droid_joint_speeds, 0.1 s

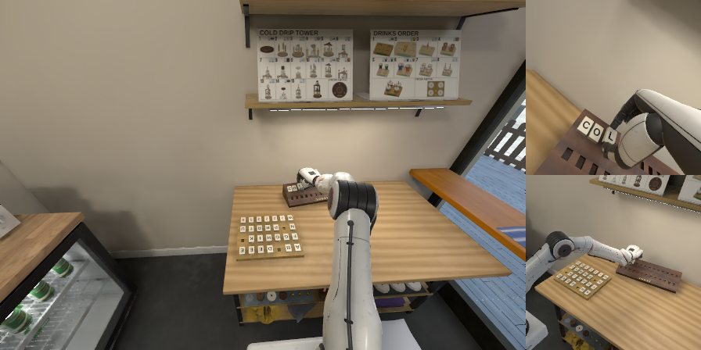R joints 18 52 74 94 28 -123, 910 -148 111, 42 7 -90, 89 15 43, 17, tips 21 40 176, 21 94 178, 9 64 88, -14 60 80, -31 59 72. Torso joints 520. Base. Camera 31 149 805, 82 -6 -57, -7 -100 0

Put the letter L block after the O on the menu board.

[0.00, 0.03, -0.01, 0.04, 0.01, -0.04, 0.98, 0.000, 0.000, 0.000, 0.000, 0.000, 0.000, 0.000, 0.000, 0.000, 0.000, 0.000, 0.000, 0.000, 0.000, 0.000, 0.000, 0.000, 0.000, 0.00]
